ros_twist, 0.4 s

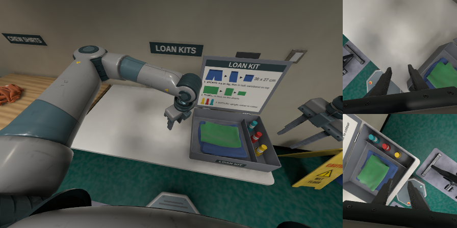R 413 -431 307, 3 9 -100, -93 -38 -6, 50. L 472 33 253, 16 17 -97, 74 -67 0, 53. Base. Head 7 49. Camera 132 6 719, 65 8 -75, 12 -99 0

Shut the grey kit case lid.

right_twist: {linear: {x: 0.125, y: 0.019, z: 0.159}, angular: {x: 0.35, y: -0.11, z: -0.33}}
right_gripper: {position: 0.048}
left_twist: {linear: {x: -0.005, y: 0.076, z: 0.005}, angular: {x: -0.04, y: 0.06, z: -0.07}}
left_gripper: {position: 0.057}
cmd_vel: {linear: {x: 0.000, y: 0.000}, angular: {z: -0.002}}
head: {pan: 0.00, tilt: 0.00}
